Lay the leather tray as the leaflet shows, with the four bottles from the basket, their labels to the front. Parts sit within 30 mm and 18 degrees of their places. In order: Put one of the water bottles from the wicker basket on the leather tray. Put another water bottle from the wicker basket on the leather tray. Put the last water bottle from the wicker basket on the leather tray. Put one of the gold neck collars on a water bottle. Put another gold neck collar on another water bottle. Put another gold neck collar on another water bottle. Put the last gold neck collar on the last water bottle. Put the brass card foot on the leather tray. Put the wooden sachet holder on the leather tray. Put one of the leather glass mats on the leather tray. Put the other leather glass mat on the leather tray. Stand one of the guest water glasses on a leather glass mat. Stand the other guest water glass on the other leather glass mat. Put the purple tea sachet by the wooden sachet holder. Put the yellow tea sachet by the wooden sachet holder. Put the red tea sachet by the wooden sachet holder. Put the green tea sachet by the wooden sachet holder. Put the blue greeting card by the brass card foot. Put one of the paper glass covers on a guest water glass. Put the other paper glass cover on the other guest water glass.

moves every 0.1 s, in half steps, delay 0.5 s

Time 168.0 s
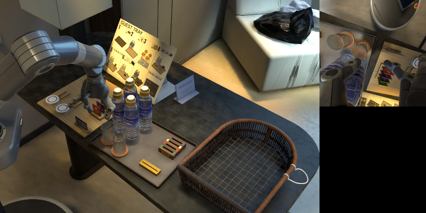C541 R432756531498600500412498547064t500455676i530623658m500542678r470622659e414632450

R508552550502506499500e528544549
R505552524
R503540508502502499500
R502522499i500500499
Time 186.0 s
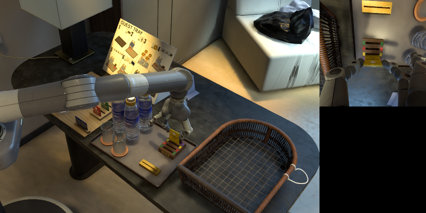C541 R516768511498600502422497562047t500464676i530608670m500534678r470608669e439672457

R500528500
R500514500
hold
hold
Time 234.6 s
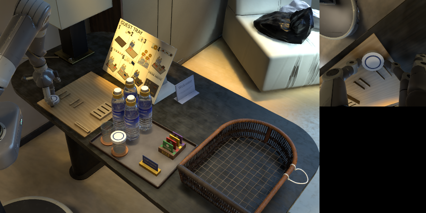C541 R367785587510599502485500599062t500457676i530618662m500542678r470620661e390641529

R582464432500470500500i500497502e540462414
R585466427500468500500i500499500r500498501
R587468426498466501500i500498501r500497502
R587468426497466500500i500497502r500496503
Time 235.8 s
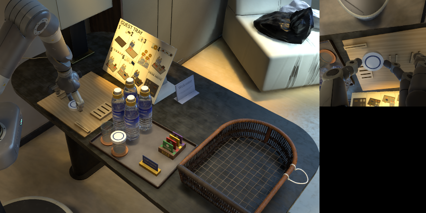C541 R409764552507599508434499575060t500457676i530613666m500540678r470614666e402622481

R575478437499470498500
R564486446500474500500
R551494458500482500500
R534502472499488498500
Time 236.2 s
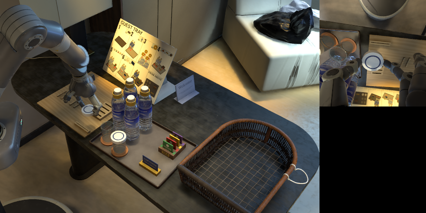C541 R427758536505599509417499556060t500458676i530613666m500540678r470614666e404622460

R519504485499492498500
hold
hold
hold
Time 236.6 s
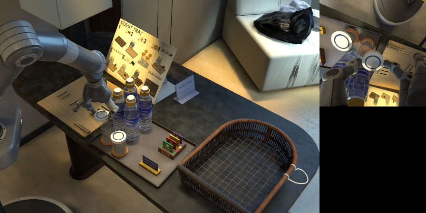C541 R440755524503599511409499540060t500458676i530613666m500540678r470614666e405624448

hold
R500512497
R502524496497500500500
R502528499
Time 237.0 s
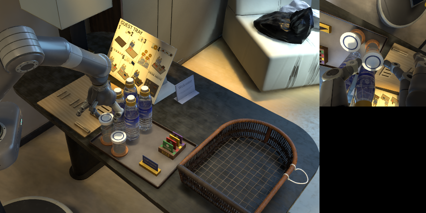C541 R444755522503599510407499536060t500458676i530613666m500540678r470614666e406626445

R500526500
R499520498
R500514500
R500514500
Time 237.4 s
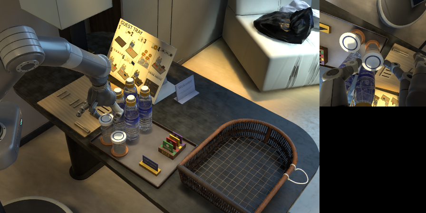C541 R444758521503599509407500536060t500458676i530613666m500540678r470614666e407627446

R500514500
R500514500
R500514500
hold
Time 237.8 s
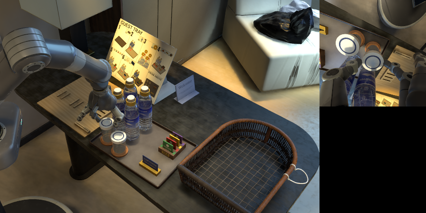C541 R444763521503600509407500536060t500458676i530613666m500540678r470614666e410629448

hold
hold
R500500500
Rm500497500r500499500
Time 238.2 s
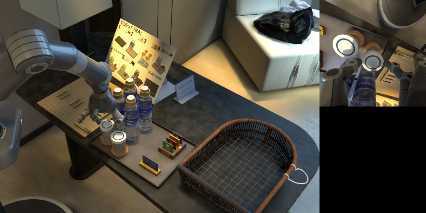C541 R444766521503600509407500536060t500458676i530613666m500540678r470614666e412630449

R500502500t500501500m500499500r500499500
Rt500499500m500501500r500501500
Rt500497500m500502500
R500498500t500496500m500503500
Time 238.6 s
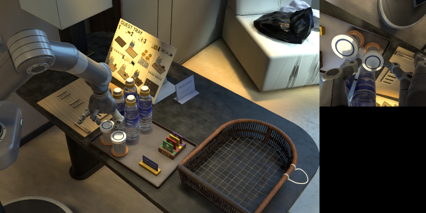C541 R444766521504600509407500536060t500458676i530613666m500540678r470614666e412630449

Rt500495500m500504500
R500494500t500488500i500506496m500512500r500505496
R499474498t500488500i500508494m500512500r500505496
R495452496i500509493r500505496
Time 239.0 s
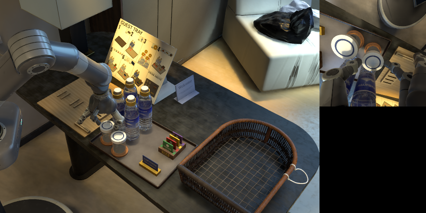C541 R444766521504600509407500536061t500457676i530613666m500541678r470615665e412630449

R481430489i500506495r500505496e452466471
R470418480r500505495
R465422477i500502498r500505496
R464436480501500502500r500505496
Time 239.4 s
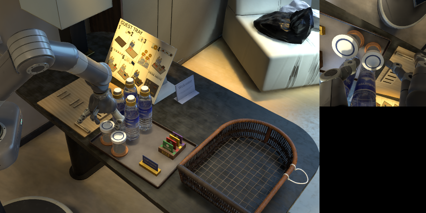C541 R444765521503600509407500536076t500449676i530616664m500549678r470617664e412630449

R469458483
R477478487r500503497
R488492494
hold
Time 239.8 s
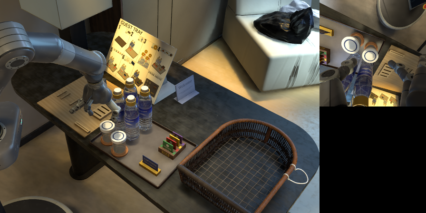C541 R439749518504599509407501536089t500443676i530623658m500555678r470620661e401622443

R500500500
hold
hold
hold
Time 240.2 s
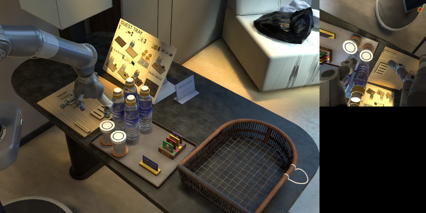C541 R433741515504599510407500536089t500443676i530624657m500555678r470625657e388616439

hold
hold
hold
hold
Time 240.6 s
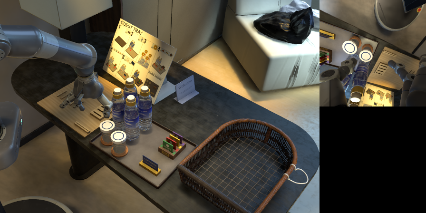C541 R433741515503599510407500536089t500443676i530624657m500555678r470625657e388616439

hold
hold
hold
hold
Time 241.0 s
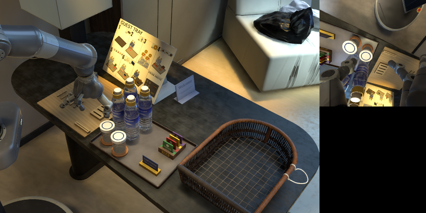C541 R433741515503599510407500536089t500443676i530624657m500555678r470625657e388616439

hold
hold
hold
hold
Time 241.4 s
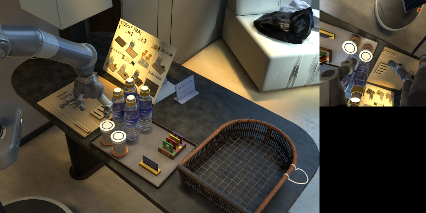C541 R433741515503599510407500536089t500443676i530624657m500555678r470625657e388616439

done
